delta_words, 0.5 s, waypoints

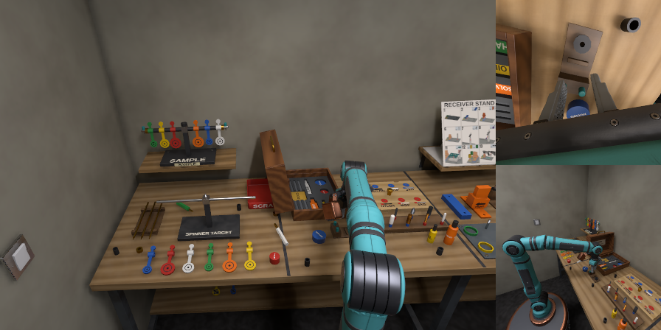R 364 856 971, 0 100 0, 47 0 -88, 37. Base. Camera 939, -2 52 86, 100 4 0

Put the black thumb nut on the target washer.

R right 47 down 20 away 7 ccw 2 B500500500
